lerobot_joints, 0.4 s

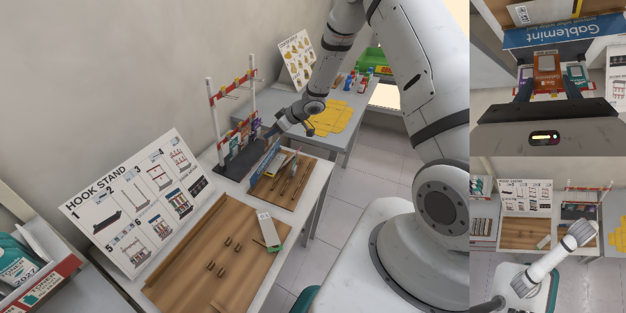R joints 41 52 107 -75 -33 31, 590 -308 900, 67 11 -74, -15 99 0, 59. Torso joints 607. Base. Camera 155 319 1415, 56 -53 -64, -73 -67 -8
{"j1.pos": 41.1, "j2.pos": 51.6, "j3.pos": 107.3, "j4.pos": -74.9, "j5.pos": -32.5, "j6.pos": 31.1, "grip.pos": 54, "t1.pos": 607.4, "forward.pos": 0.0, "left.pos": 0.0, "turn_left.pos": 0.0}

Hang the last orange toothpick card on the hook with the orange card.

{"j1.pos": 35.8, "j2.pos": 54.8, "j3.pos": 102.8, "j4.pos": -70.2, "j5.pos": -30.3, "j6.pos": 32.0, "grip.pos": 52, "t1.pos": 607.4, "forward.pos": 0.2, "left.pos": 0.0, "turn_left.pos": 0.0}
